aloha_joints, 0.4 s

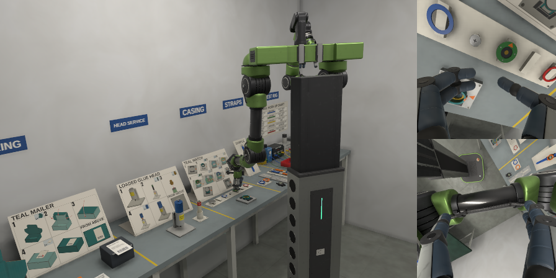R joints -5 81 124 -4 115 2, 278 -197 1652, 0 0 -100, 100 0 0, 126, tips 0 -75 146, 12 74 147, -12 74 147. L joints 4 0 75 37 -48 119, 495 193 848, 1 -2 -100, 78 -63 2, 34, tips 0 26 129, 12 -25 130, -12 -25 130. Torso joints 831. Base. Camera -1396 833 1673, 95 -22 -23, -24 -97 -6
[0.062, -0.007, 1.309, 0.652, -0.843, 2.070, 0.27, 0.000, 0.026, 0.129, 0.012, -0.025, 0.130, -0.012, -0.025, 0.130, -0.091, 1.409, 2.172, -0.064, 2.005, 0.043, 1.00, 0.000, -0.075, 0.146, 0.012, 0.074, 0.147, -0.012, 0.074, 0.147, 0.831, 0.000, 0.000, 0.000]

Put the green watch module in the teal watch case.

[0.043, 0.132, 1.099, 0.594, -0.675, 2.223, 0.27, 0.000, 0.026, 0.129, 0.012, -0.025, 0.130, -0.012, -0.025, 0.130, -0.091, 1.411, 2.174, -0.064, 2.001, 0.043, 1.00, 0.000, -0.075, 0.146, 0.012, 0.074, 0.147, -0.012, 0.074, 0.147, 0.831, 0.000, 0.000, 0.000]
